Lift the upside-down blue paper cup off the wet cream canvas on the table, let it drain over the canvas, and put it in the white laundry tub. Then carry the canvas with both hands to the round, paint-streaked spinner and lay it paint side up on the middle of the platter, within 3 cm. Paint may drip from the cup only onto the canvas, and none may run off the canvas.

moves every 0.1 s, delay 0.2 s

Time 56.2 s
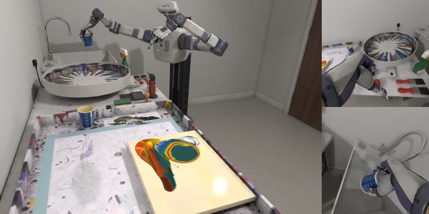C525 R347585755500600500400500507052t515511625i521576626m504580625r487575622l472590609e394568827 L490573644467590529577508563035t515512623i520462568m506463569r487393622l481465559e596576649

R480518524500519500500
R479519523500519500500
R479523524500519500500t499505499
R480531523500518500500
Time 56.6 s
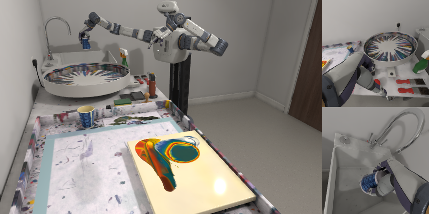C525 R339592765500600500406500533052t515511625i521576626m504580625r487575622l472590609e394571829 L491573644467590529577508563035t515512623i520462568m506463569r487393622l481465559e596576649

R482540521501517500500
R486548516501514501500
R490552511500509501500 L500500500
R494555507500505500500e501509504
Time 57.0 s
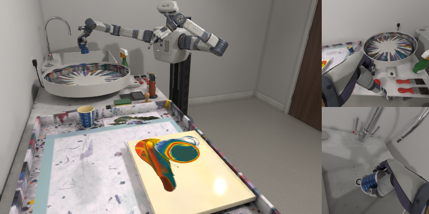C525 R331607773500600500416500554052t514511624i521576626m504580625r487575622l472590609e394575830 L490573644467590529577508563035t515512623i520462568m506463569r487393622l481465559e596576649

R498556503
R500555500
R500556500
R500555500t501504500
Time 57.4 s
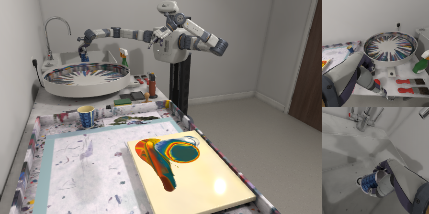C525 R330632775500600500418500558052t514511624i521576626m504580625r487575622l472590609e395579831 L491573644467590529577508563035t515512623i520462568m506463569r487393622l481465559e596576649

R500555500
R500555500
R500554500
R500549500
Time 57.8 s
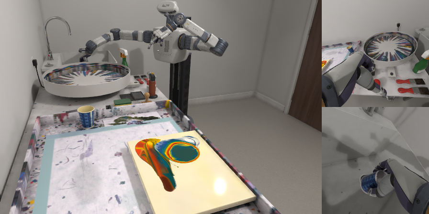C525 R330651775500600500418500558052t515511624i521576626m504580625r487575622l472590609e394584829 L491573644467590529577508563035t515512623i520462568m506463569r487393622l481465559e596576649

R500541500e497507490
R500524500
R500509500
hold
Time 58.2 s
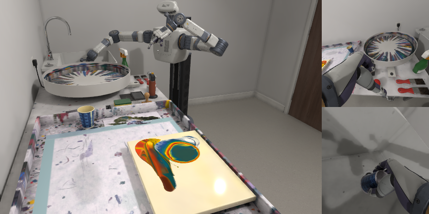C525 R330668775500600500418500558052t515511624i521576626m504580625r487575622l472590609e392587825 L490573644467590529577508563035t515512623i520462568m506463569r487393622l481465559e596576649

hold
R500499500
hold
hold
R500499499
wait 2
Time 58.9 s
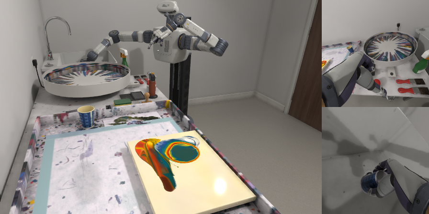C525 R330668775500600500418500558052t515511624i521576626m504580625r487575622l472590609e392587825 L491573644467590529577508563035t515512623i520462568m506463569r487393622l481465559e596576649

hold
R500510500
R500522500
R499534500
R499539500
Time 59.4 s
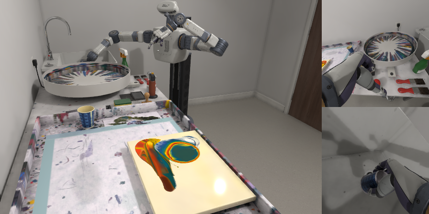C525 R330671775500600500418500558052t515511624i521576626m504580625r487575622l472590609e392588824 L491573644467590529577508563035t515512623i520462568m506463569r487393622l481465559e596576649

R500538500
R501533500499501501500
R500526500
R500519500
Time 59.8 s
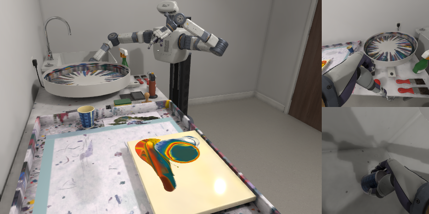C525 R330686775500600500419500558052t515511624i521576626m504580625r487575622l472590609e391594818 L491573644467590529577508563035t515512623i520462568m506463569r487393622l481465559e596576649

R500510499
hold
hold
hold
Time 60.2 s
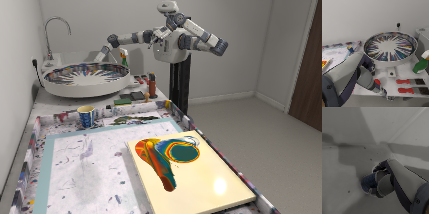C525 R330691774499600499419500558052t515511624i521576626m504580625r487575622l472590609e391596816 L491573644467590529577508563035t515512623i520462568m506463569r487393622l481465559e596576649

R500501500
R500503501
R500505501
R500506500501500499500
R500507500
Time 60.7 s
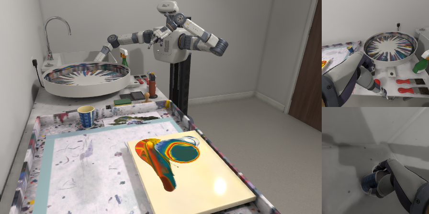C525 R330692775499600499419500558052t515511624i521576626m504580625r487575622l472590609e391597816 L491573644467590529577508563035t515512623i520462568m506463569r487393622l481465559e596576649

R501507500
R501506501500499500500
R500506500
R500499500500500500500
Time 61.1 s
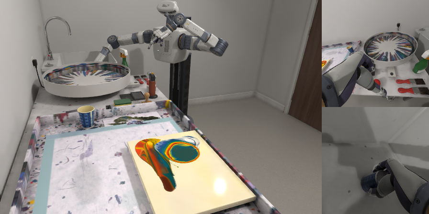C525 R330694775500600500419500558052t515511624i521576626m504580625r487575622l472590609e391598814 L491573644467590529577508563035t515512623i520462568m506463569r487393622l481465559e596576649

hold
L500500500
hold
hold
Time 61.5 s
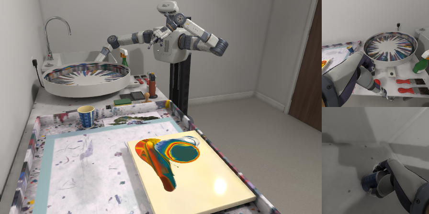C525 R330694775500600500419500558052t515511624i521576626m504580625r487576622l472590609e391598814 L490573644467590529577508563035t515512623i520462568m506463569r487393622l481465559e596576649

hold
Rt500503500i500499500m500499500
Rt500501500i500499500m500499500
Rt500498500i500502500m500502500r500502500l500502499
Rt500496500i500504500m500504500r500505500l500504499
Rt500491500i500514500m500509500r500510501l500508497
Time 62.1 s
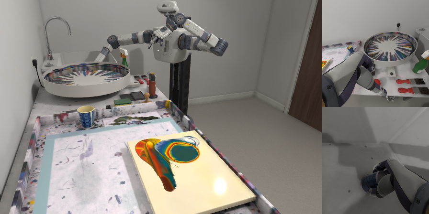C525 R330694775500600500419500558055t515509624i521577626m504581625r487577622l473590609e391598814 L491573644467590529577508563035t515512623i520462568m506463569r487393622l481465559e596576649

Rt500489500i500517500m500512500r500517500l500508497
Rt500493500i500512500l500504498
Rl500499501
Rl500498501
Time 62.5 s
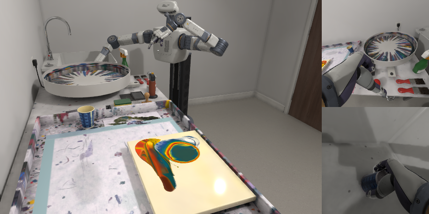C525 R330694775500600500419500558078t515500624i521593626m504593625r487592622l473597606e391598814 L491573644467590529577508563035t515512623i520462568m506463569r487393622l481465559e596576649

hold
Rt500501500
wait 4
R500501500
hold
hold
hold
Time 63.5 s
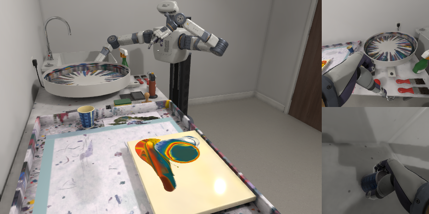C525 R330694775500600500419500558079t515500624i521594626m504594625r487594622l473595607e391598814 L491573644467590529577508563035t515512623i520462568m506463569r487393622l481465559e596576649

R500490500t500489499i500510499m500511500r501511500l499508496
R500478500t500488499i500512498m500513500r501509500
R500464501r500508500l500507496
R500454501r500504500l500503498
R500443500
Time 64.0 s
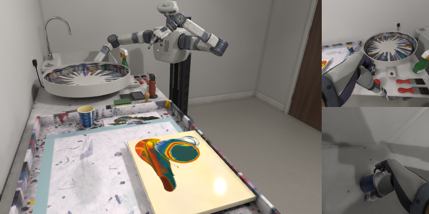C525 R330687775500600500419500558096t515488623i521603625m504606625r488604622l472603603e391594818 L491573644467590529577508563035t515512623i520462568m506463569r487393622l481465559e596576649

R500436500
R500431500
R500430500
R500431500
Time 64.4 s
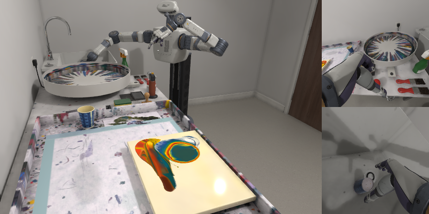C525 R330662775500600500419500558096t515488623i521602625m504607625r488607622l473602604e393586827 L491573644467590529577508563035t515512623i520462568m506463569r487393622l481465559e596576649

R499430500
R500430500
R501430500e502483502
R502430498500498500500
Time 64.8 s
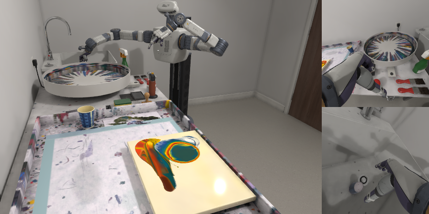C525 R330634775500600500419500558096t515488623i521602625m504607625r488607622l473602604e395581831 L491573644467590529577508563035t515512623i520462568m506463569r487393622l481465559e596576649

R505430495500496500500
R511433489500493500500
R516435484500490500500
R523439478500485500500
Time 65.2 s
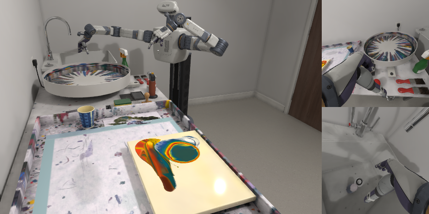C525 R332606773500600500416500554096t515488623i521602625m504607625r488607622l473602604e395575830 L491573644467590529577508563035t515512623i520462568m506463569r487393622l481465559e596576649

R530445473500481500500
R535453469500477500500
R536461467500476500500
R536469467498476499500e500486493
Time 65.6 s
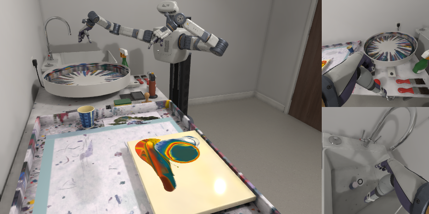C525 R343584763500600500405500532096t515488623i521602625m504607625r488607622l473602604e394569827 L491573644467590529577508563035t515512623i520462568m506463569r487393622l481465559e596576649

R536474467497476499500
R535480468495476498500
R534485468494476498500
R532491469492477498500
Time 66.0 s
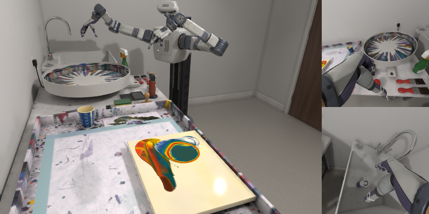C525 R358573750501600497400501499096t515488623i521602625m504607625r488607622l473602604e394564824 L491573644467590529577508563035t515512623i520462568m506463569r487393622l481465559e596576650

R530496470492478497500
R529500472491478496500
R529502471490477496500
R529503472490478496500
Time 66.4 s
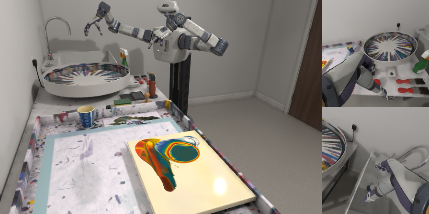C525 R372571736508599486407503464096t515488623i521602625m504607625r488607622l473602604e393565823 L491573644467590529577508563035t515512623i520462568m506463569r487393622l481465559e596576650

R528503472490478497500
R528503471490478497500e499505499
R528503471490478496500e499503498
R528502471490478496500
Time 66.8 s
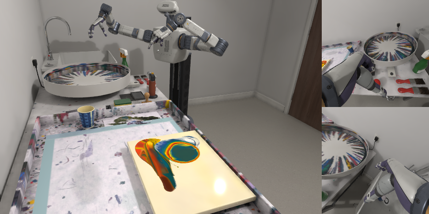C525 R382571726517596478420500440096t515488623i521602625m504607625r488607622l473602604e393567823 L491573644467590529577508563035t515512623i520462568m506463569r487393622l481465559e596576650

R526503472491479496500
R523503476492482497500
R519502480493485497500
R514501485494489498500
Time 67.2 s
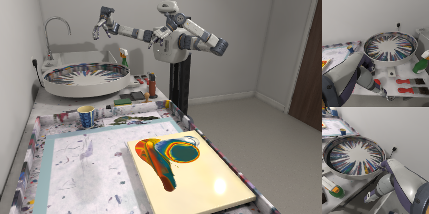C525 R393572714528592473440495420096t515488623i521602625m504607625r488607622l473602604e392569820 L491573644467590529577508563035t515512623i520462568m506463569r487393622l481465559e596576649

R510501489496492498500
R506501494498496499500
hold
hold
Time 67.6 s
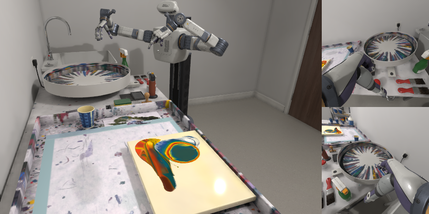C525 R398573710534590472450492414096t515488623i521602625m504607625r488607622l473602604e391570818 L491573644467590529577508563035t515512623i520462568m506463569r487393622l481465559e596576649

hold
Rm500487501l500489505
Ri501490503m500482501l496490505
Ri502482504m499483501l496484506
Ri503481503m499482498l497483504
